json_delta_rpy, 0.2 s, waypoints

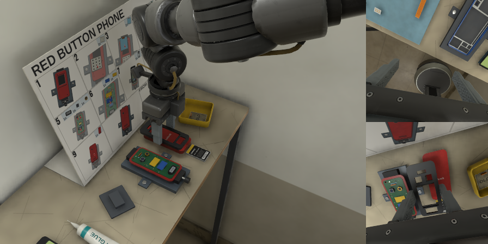R 563 -357 60, 0 1 -100, -23 -97 0, 49. L 571 224 117, 0 0 -100, 0 -100 0, 110. Base. Camera 386 209 654, 17 -71 -69, -96 -26 4

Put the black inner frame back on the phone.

{"right": {"position": {"x": -0.7, "y": 50.0, "z": 2.8}, "rotation": {"roll": -0.1, "pitch": -0.1, "yaw": -0.5}, "grip": 0.37}, "left": {"position": {"x": 0.0, "y": 0.8, "z": -0.2}, "rotation": {"roll": -0.1, "pitch": 0.0, "yaw": 0.0}}, "base": {"forward": 0.2, "left": 0.0, "turn_left": 0.0}}
